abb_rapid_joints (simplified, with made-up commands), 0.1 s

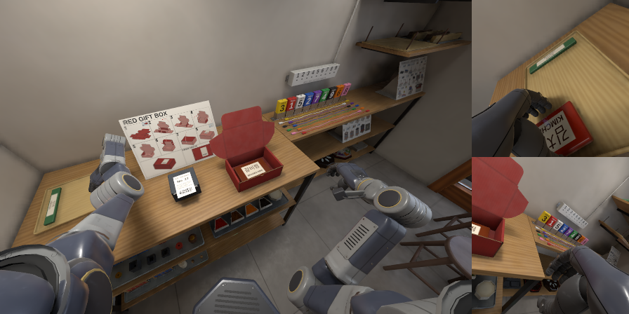R joints -10 17 45 122 21 -87 -32, 471 -318 1002, 34 0 -94, 94 0 34, 36, tips 15 22 124, 21 72 125, 4 72 125, -12 72 122, -27 75 109. L joints 30 67 24 14 -59 -86 102, 486 615 852, 0 0 -100, 69 -73 0, 82, tips 15 2 124, 21 -95 125, 4 -95 125, -13 -96 121, -27 -95 107. Torso joints 611. Base. Head 4 46. Camera 114 7 1474, 69 5 -72, 7 -100 0
T_ROB_R: MoveAbsJ [-9.9,16.8,45.4,122.0,20.6,-86.6,-31.5], v10, fine, tool0;
T_ROB_R: g_MoveTo 35.6;
T_ROB_R: Set_thumb [14.8,21.6,124.3];
T_ROB_R: Set_index [20.7,72.3,125.3];
T_ROB_R: Set_middle [4.4,72.1,125.3];
T_ROB_R: Set_ring [-12.2,72.5,122.0];
T_ROB_R: Set_little [-27.4,74.7,109.0];
T_ROB_L: MoveAbsJ [30.5,66.7,24.0,14.2,-59.0,-86.1,101.6], v10, fine, tool0;
T_ROB_L: g_MoveTo 82.0;
T_ROB_L: Set_thumb [15.2,1.5,124.5];
T_ROB_L: Set_index [21.3,-95.5,125.3];
T_ROB_L: Set_middle [3.9,-95.5,125.3];
T_ROB_L: Set_ring [-12.5,-95.9,121.2];
T_ROB_L: Set_little [-27.3,-94.9,107.0];
Set_torso [611.3];
Set_base [0.0,0.0,0.0];
Set_head [3.9,46.0];

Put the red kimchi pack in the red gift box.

T_ROB_R: g_MoveTo 35.8;
T_ROB_R: Set_thumb [14.9,21.4,124.3];
T_ROB_R: Set_little [-27.5,74.4,109.0];
T_ROB_L: MoveAbsJ [31.2,66.4,23.8,13.5,-58.9,-85.1,101.8], v60, fine, tool0;
T_ROB_L: g_MoveTo 82.1;
T_ROB_L: Set_index [21.3,-95.9,125.3];
T_ROB_L: Set_middle [3.7,-95.8,125.3];
T_ROB_L: Set_ring [-12.6,-95.7,121.3];
T_ROB_L: Set_little [-28.3,-96.8,106.2];
